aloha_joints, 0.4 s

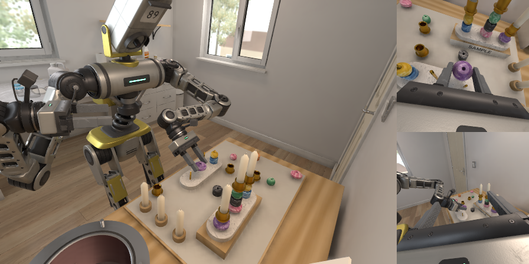R joints 8 34 43 130 -62 87 -34, 327 -250 1162, 43 90 -7, 90 -42 13, 110. L joints 67 17 -94 120 -164 104 99, 434 17 920, 78 5 -63, 7 -100 0, 45. Torso joints 409. Base. Camera 782 -468 1372, -53 70 -47, 77 63 7
[1.176, 0.301, -1.633, 2.087, -2.862, 1.816, 1.731, 0.41, 0.140, 0.588, 0.743, 2.261, -1.090, 1.513, -0.588, 1.00, 0.409, 0.000, 0.000, 0.000]

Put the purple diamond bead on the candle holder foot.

[1.213, 0.229, -1.697, 2.088, -2.828, 1.861, 1.819, 0.32, 0.140, 0.588, 0.742, 2.262, -1.091, 1.513, -0.588, 1.00, 0.409, 0.000, 0.000, 0.000]
